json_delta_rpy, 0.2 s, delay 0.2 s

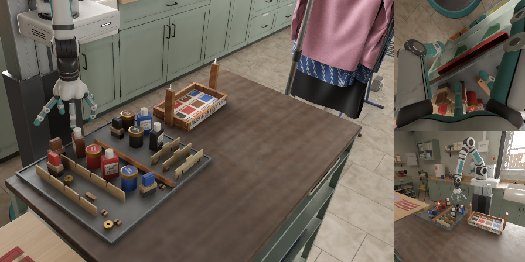R 345 -202 951, 0 0 -100, 100 -3 0, 93, tips 0 -58 146, 113 -36 129, 33 42 146, -33 40 146, -112 -36 130. Base. Camera 1254 -893 1683, -43 70 -57, 82 57 9

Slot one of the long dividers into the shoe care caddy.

{"arm": {"position": {"x": 0.0, "y": 0.6, "z": 22.3}, "grip": 0.63}}
